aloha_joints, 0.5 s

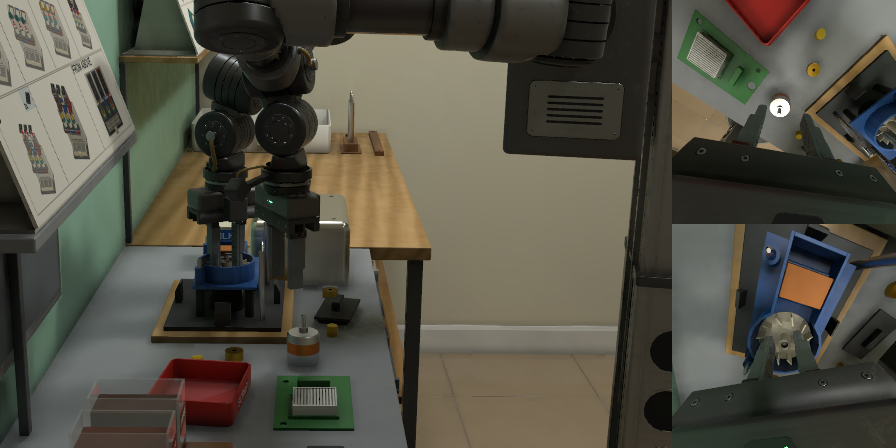R joints 90 -13 -125 62 -58 16 -143, 555 28 853, 0 0 -100, -74 -67 0, 27. L joints 95 25 -117 121 -67 -8 42, 420 186 894, 0 0 -100, 64 -77 0, 48. Torso joints 776. Base. Camera 101 1509 1333, 18 -95 -26, -98 -19 2
[1.652, 0.445, -2.036, 2.106, -1.163, -0.148, 0.731, 0.44, 1.576, -0.225, -2.184, 1.077, -1.013, 0.281, -2.500, 0.24, 0.776, 0.000, 0.000, 0.000]

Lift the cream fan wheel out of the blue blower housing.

[1.652, 0.445, -2.036, 2.106, -1.163, -0.148, 0.730, 0.44, 1.578, -0.226, -2.184, 1.076, -1.013, 0.283, -2.499, 0.07, 0.776, 0.000, 0.000, 0.000]
